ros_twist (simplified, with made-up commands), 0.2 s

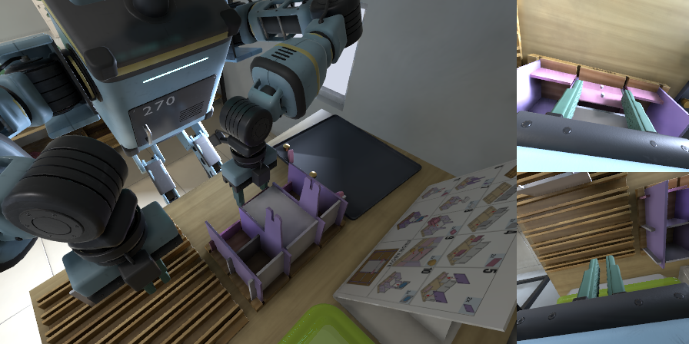R 533 -269 948, 0 0 -100, 0 100 0, 12. L 449 -18 848, 0 0 -100, -1 100 0, 60. Base. Camera 746 -237 1322, -53 43 -73, 66 75 -4

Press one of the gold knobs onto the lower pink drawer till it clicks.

right_twist: {linear: {x: 0.000, y: 0.000, z: 0.000}, angular: {x: 0.00, y: 0.00, z: 0.00}}
right_gripper: {position: 0.012}
left_twist: {linear: {x: 0.028, y: 0.001, z: 0.001}, angular: {x: 0.00, y: 0.00, z: 0.00}}
left_gripper: {position: 0.060}
cmd_vel: {linear: {x: 0.000, y: 0.000}, angular: {z: 0.00}}
